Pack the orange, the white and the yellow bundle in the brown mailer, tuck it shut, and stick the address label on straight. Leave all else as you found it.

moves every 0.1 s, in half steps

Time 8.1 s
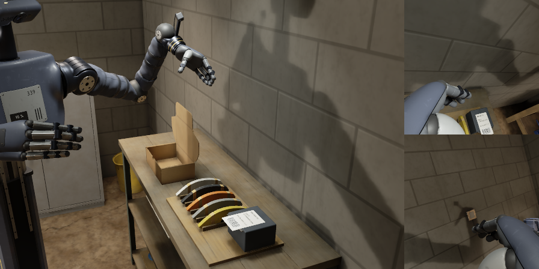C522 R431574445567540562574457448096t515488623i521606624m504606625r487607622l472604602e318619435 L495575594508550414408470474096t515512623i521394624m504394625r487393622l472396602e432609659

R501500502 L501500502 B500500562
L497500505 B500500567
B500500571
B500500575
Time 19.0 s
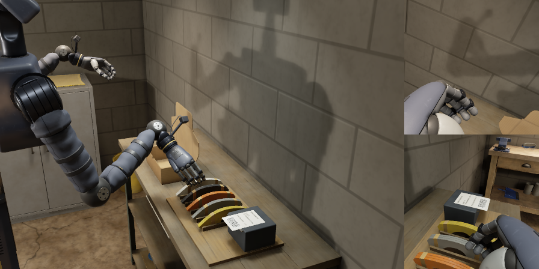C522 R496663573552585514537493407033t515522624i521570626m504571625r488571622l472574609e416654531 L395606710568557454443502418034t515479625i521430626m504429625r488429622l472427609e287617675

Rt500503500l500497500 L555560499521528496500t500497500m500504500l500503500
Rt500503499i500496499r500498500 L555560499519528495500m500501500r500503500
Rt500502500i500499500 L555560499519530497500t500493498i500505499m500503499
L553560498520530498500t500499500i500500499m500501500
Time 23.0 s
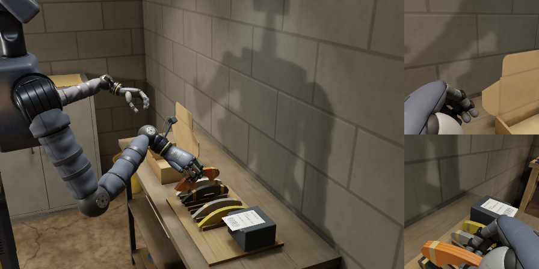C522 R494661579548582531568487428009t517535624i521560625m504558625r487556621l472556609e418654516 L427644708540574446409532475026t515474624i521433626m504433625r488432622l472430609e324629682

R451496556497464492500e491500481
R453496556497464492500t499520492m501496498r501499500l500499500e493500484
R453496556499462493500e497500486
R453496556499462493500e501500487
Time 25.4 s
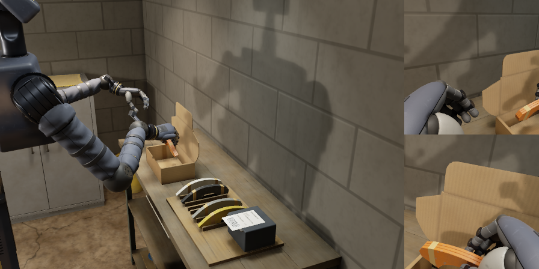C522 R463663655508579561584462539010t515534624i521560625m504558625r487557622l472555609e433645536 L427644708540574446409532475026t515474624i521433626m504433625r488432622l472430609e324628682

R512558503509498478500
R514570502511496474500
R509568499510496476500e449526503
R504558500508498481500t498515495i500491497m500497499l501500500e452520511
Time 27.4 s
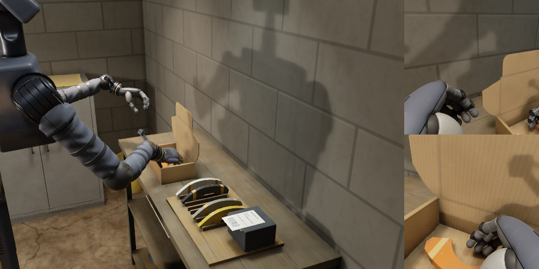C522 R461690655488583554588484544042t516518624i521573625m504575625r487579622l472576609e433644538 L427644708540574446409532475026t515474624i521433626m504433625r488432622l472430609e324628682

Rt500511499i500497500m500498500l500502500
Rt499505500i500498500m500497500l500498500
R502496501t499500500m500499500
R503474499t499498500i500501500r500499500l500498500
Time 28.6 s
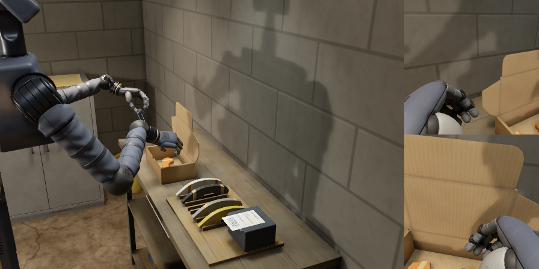C522 R465666642501583556597486519025t515528624i521567625m504570625r488569622l472571609e434645530 L427644708540574446409532475026t515474624i521433626m504433625r488432622l472430609e324628682

R512490449501538503500
R512490449500540500500e478514495
R512490449499540502500
R513492451501538503500
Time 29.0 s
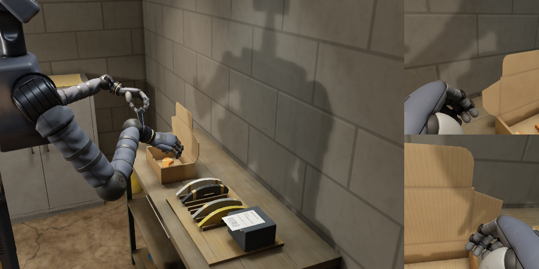C522 R469664630516583553599487490028t515525625i521568625m504569625r488569622l472571609e429648529 L427644708540574446409532475026t515474624i521433626m504433625r488432622l472430609e324628682

R515494452501538503500
R517496453499540502500
R516500455499538502500
R517502457499538502500e489504511
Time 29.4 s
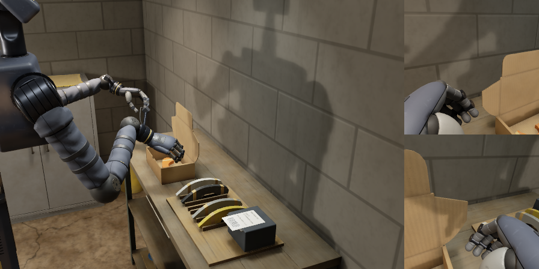C522 R473663620529583547592489462028t515525625i521568625m504569625r488569622l472571609e424651530 L427644708540574446409532475026t515474624i521433626m504433625r488432622l472430609e324628682

R519506458499538502500
R522506462501538503500
R523510464501538503500
R523510464499538502500
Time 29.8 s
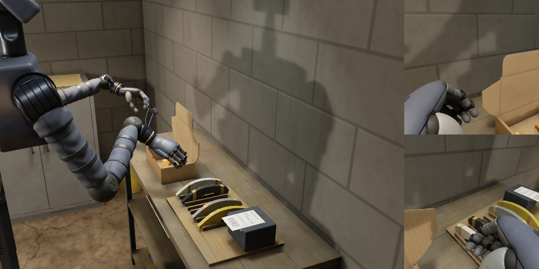C522 R478664611540583538578491437028t515525625i521568625m504569625r488569622l472571609e422651533 L427644708540574446409532475026t515474624i521433626m504433625r488432622l472430609e324628682

R523510464499538502500
R523510464501538503500e500496522
R523512464501538503500e502494522
R525512465499538502500e502494522
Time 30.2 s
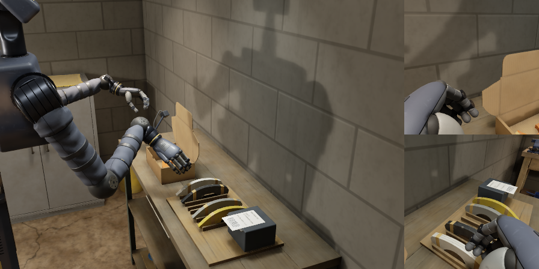C522 R483667602548584525557493418028t515525625i521568625m504569625r488569622l472571609e421651538 L427644708540574446409532475026t515474624i521433626m504433625r488432622l472430609e324628682

R523510466499536502500
R520506473500530500500
R514504482500522500500
R506504490
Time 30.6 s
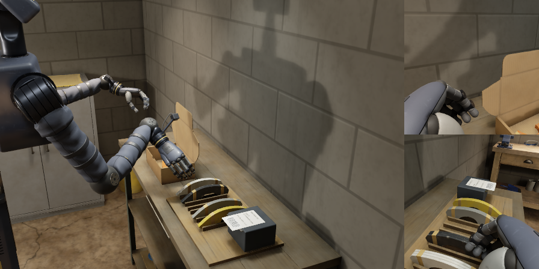C522 R487668596552584514537493407028t515525625i521568625m504569625r488569622l472571609e421649542 L427644708540574446409532475026t515474624i521433626m504433625r488432622l472430609e324628682

hold
R501500498500500500500
hold
R502502501
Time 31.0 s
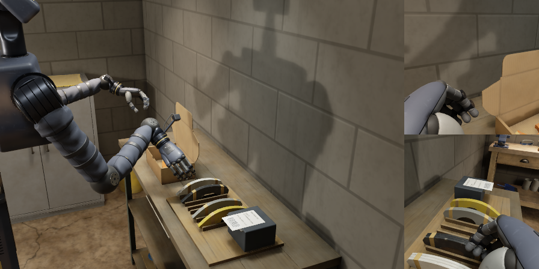C522 R488669595552585513536493407028t515525625i521568625m504569625r488569622l472571609e421649542 L427644708540574446409532475026t515474624i521433626m504433625r488432622l472430609e324628682

R514516503500498500500
R530532506500496500500
R536542506500496500500
R534542507t500505500i500497500m500496500r500496500l500496500
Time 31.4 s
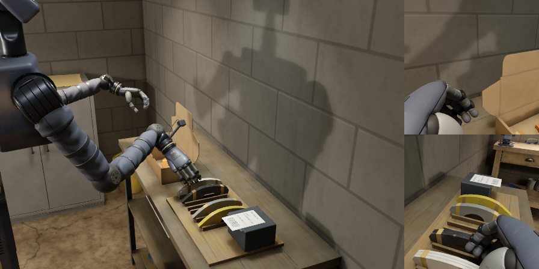C522 R494676597551585514538493408028t515526625i521568625m504569625r488569622l472571609e422649543 L427644708540574446409532475026t515474624i521433626m504433625r488432622l472430609e324628682

R527540507502498501500t500506500i500496500m500495500r500495500l500495500
R521534506t500506500i500496500m500495500r500495500l500495500
R511520505t500506500i500496500m500495500r500495500l500495500
Rt500505500i500496500m500495500r500495500l500495500
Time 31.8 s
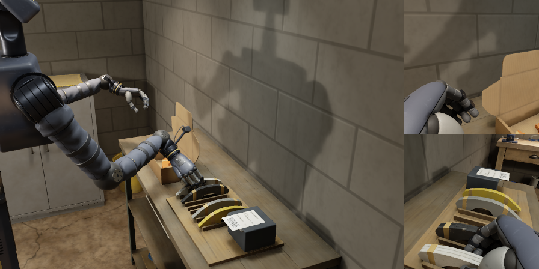C522 R498682598551585515538493408015t515533625i521563625m504562625r488562622l472564609e423647545 L427644708540574446409532475026t515474624i521433626m504433625r488432622l472430609e324628682

Rt500506500i500495500m500495500r500495500l500495500
Rt500501499i500495500m500499499r500495500l500495500
Rt500504499i500499500m500499500r500499500l500496500
Rt501512496i500497499m500497499r500498499
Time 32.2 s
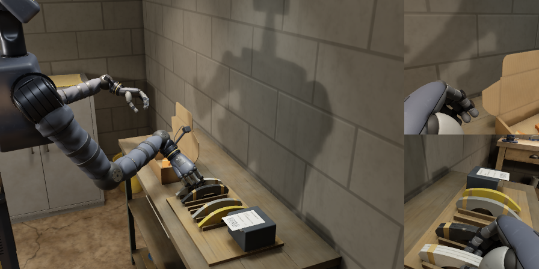C522 R498682598551585515538494408012t515533625i521560626m504560626r488559622l472558609e423647545 L427644708540574446409532475026t515474624i521433626m504433625r488432622l472430609e324628682

R500496500t502521493i500494497m500495498r500497499
R498478499t503525491i500490496m500494497
R494456498500498500500t502523491l501498499e510498491
R479442494499492497500m501493497r501496498e507504477
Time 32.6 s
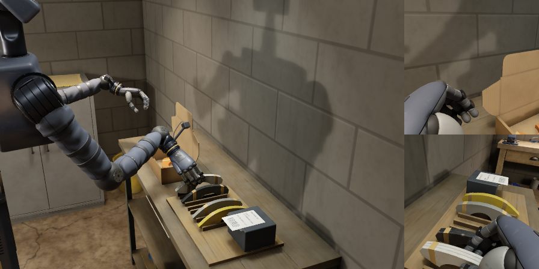C522 R497675598551585516540493409010t516536625i521561625m504560625r487558622l472558609e424647544 L427644708540574446409532475026t515474624i521433626m504433625r488432622l472430609e324628682

R461436490498484495500i499489496r501496498
R444440488498476495500
R435446489498470495500r500498499l500501500
R442460498496466494500
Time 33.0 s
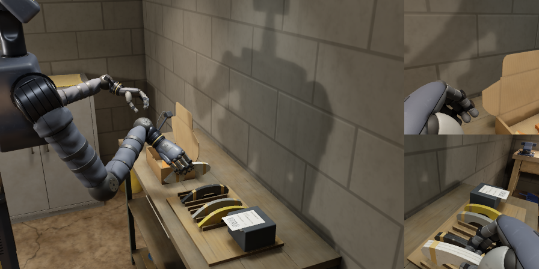C522 R484663596550583524557490418009t516536624i521561625m504560625r488558621l473557608e422651534 L427644708540574446409532475026t515474624i521433626m504433625r488432622l472430609e324628682

R455476510496466494500
R465488518497466492500e503504462
R468492521497464492500
R469494522499464493500t500521492
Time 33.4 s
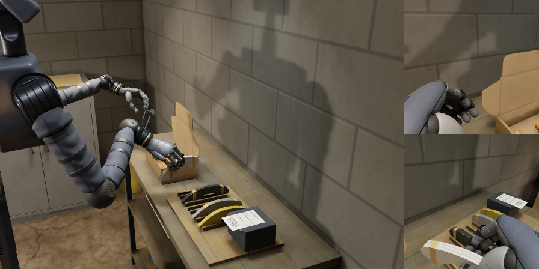C522 R476660600547581535575484436009t516536624i521561625m504560625r488558621l473558609e422652525 L427644708540574446409532475026t515474624i521433626m504433625r488432622l472430609e324628682

R468494521498466495500
R468496521496466494500
R469494522497464492500
R470494525499464493500e515492469
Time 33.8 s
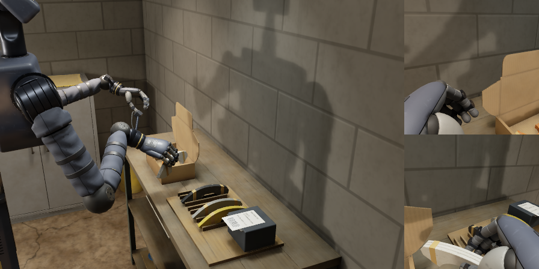C522 R469659606540580545588479459010t516536624i521561625m504560625r488558621l473558609e422652519 L427644708540574446409532475026t515474624i521433626m504433625r488432622l472430609e324628682

R472494527498466495500e518490473
R477496534496466494500e518490483
R480498544499464493500e520490493
R485500557499464493500e523488503
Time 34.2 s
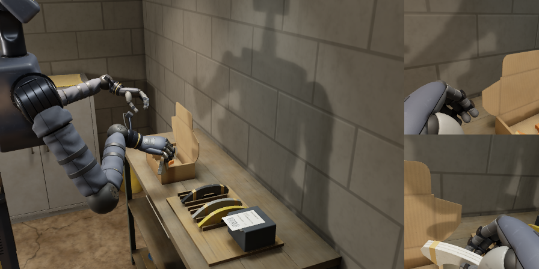C522 R464659614531579553595474483010t516536624i521561625m504560625r488558621l473558609e426650515 L427644708540574446409532475026t515474624i521433626m504433625r488432622l472430609e324628682

R491500565496464494500t499521492e525488517
R495502576497464492500e527486528
R496504583499466493500e528484537
R499504588498466495500e530480543
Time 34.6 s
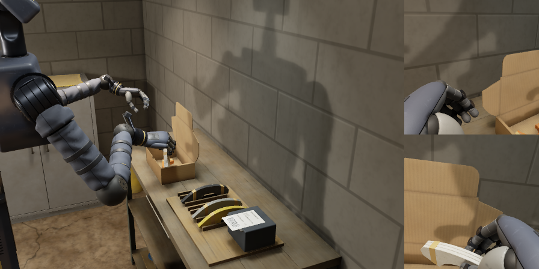C522 R463660632521579558594468509010t516536624i521561625m504560625r488558621l473558609e432647521 L427644708540574446409532475026t515474624i521433626m504433625r488432622l472430609e324628682

R500504589498464495500e530478547
R501502587499464493500e530476547
R501502582499468493500e528474548
R501502567498474495500
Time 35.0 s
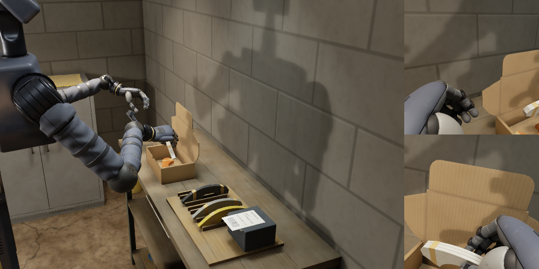C522 R462661650510580560587465533010t516536624i521561625m504560625r488558621l473558609e438642531 L427644708540574446409532475026t515474624i521433626m504433625r488432622l472430609e324629682

R500500548499480497500
R499498523
R500498506
R501500498500500500500
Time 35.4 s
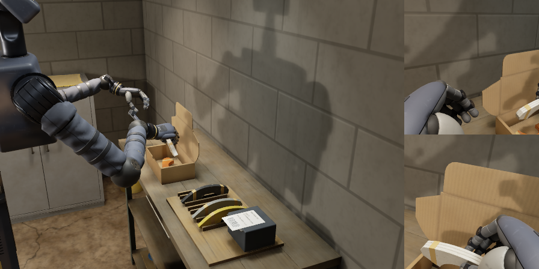C522 R462661655506580560585464539010t516536624i521561625m504560625r488558621l473558609e440640535 L427644708540574446409532475026t515474624i521433626m504433625r488432622l472430609e324628682

R501498498
hold
hold
hold
R502514501503498493500t498521492
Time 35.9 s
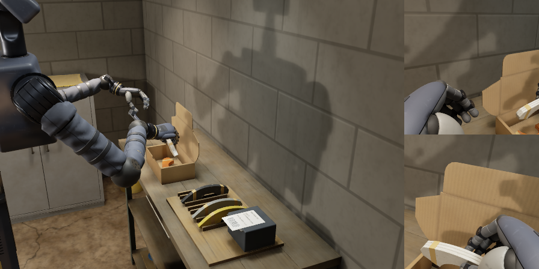C522 R462661655507580560584463539010t516536624i521561625m504560625r488558621l473558609e440639535 L427644708540574446409532475026t515474624i521433626m504433625r488432622l472430609e324628682

R504530502505498483500
R506546502507498477500
R507554503511496474500
R506558500510496476500e460526497
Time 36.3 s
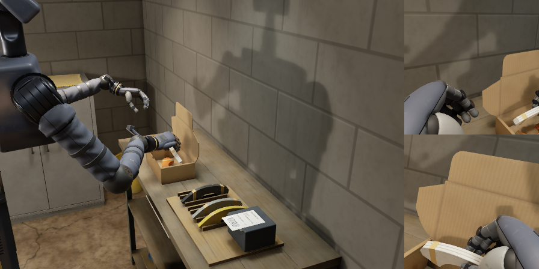C522 R464672656518574565576447538010t515536625i521561625m504560625r487558621l473558609e434645534 L427644708540574446409532475026t515474624i521433626m504433625r488432622l472430609e324628682

R502552501508498480500t499516494i500491497m500495498r500498499e464520503
R502544501506498485500t499505498i500497499m500498499r500499500e467518506
R500538500505500489500t500499500i500501500m500501500r500501500l500501500e472514506
R498518499501500498500t500499500i500503500m500502500r500502500l500502500e488506504
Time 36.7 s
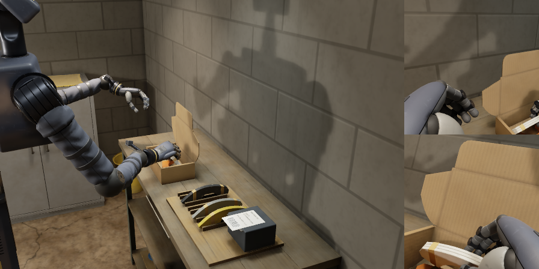C522 R464681656525569568570439537013t515533625i521562625m504560625r487559621l473559609e427648536 L427644708540574446409532475026t515474624i521433626m504433625r488432622l472430609e324628682

R496502498496500509500t500498500i500504500m500504500r500504500l500504500
R497500497491500522500t500497500i500504500m500505500r500505500l500505500
R499506497488500530500t500487499i500511500m500511500r500512500l500510501
R498510499486500533500t500484499i500513500m500513500r500511500l500512501
